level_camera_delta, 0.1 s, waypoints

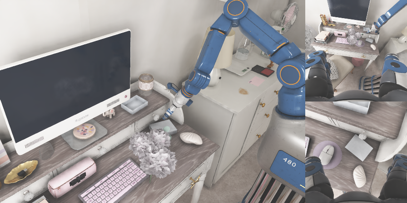R 143 762 989, -39 89 23, 49 -1 87, 115, tips 0 -83 108, 15 82 110, -15 82 110. L 459 494 424, -71 39 59, 59 -14 80, 115, tips 0 72 116, 15 -71 117, -15 -71 117. Camera 953, 4 60 80, 100 -6 0

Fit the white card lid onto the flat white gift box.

R490550500505534500500t500501500i500500500m500500500 L500499501
